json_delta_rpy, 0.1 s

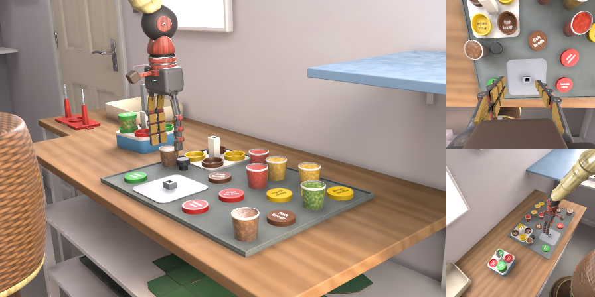R 482 -143 926, 1 1 -100, 1 -100 -1, 72. Base. Camera -173 -1149 1259, 61 74 -29, 76 -64 -4

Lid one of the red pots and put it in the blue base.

{"arm": {"position": {"x": -6.3, "y": -22.0, "z": -3.6}}}
